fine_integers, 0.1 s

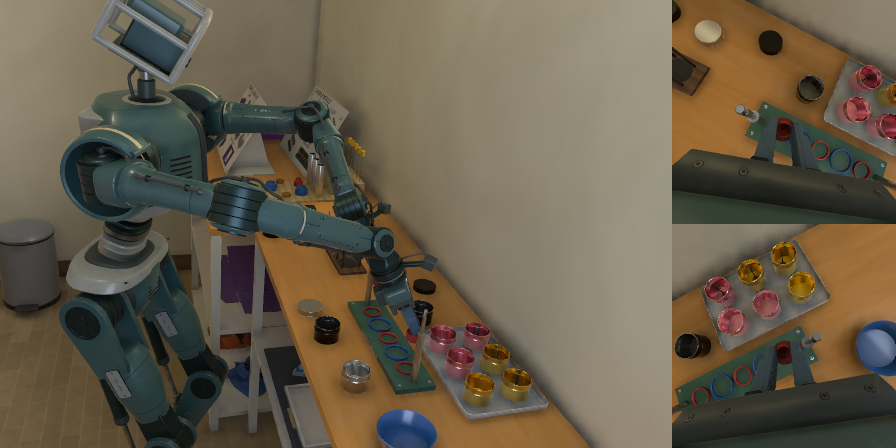R 668 -155 132, 49 7 -87, 18 -98 2, 20. L 574 47 135, 38 33 -87, 64 -77 -1, 20. Base. Camera 609 -1237 830, -10 90 -41, 98 16 9
66788,-15540,13217,-29999,-2758,-8002,1951,57432,4746,13454,-26957,-9713,-7158,1974,0,0,0

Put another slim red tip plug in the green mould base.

66666,-15681,8962,-29993,-2743,-8019,46,57299,4654,9131,-26997,-9656,-7175,0,-7,6,2
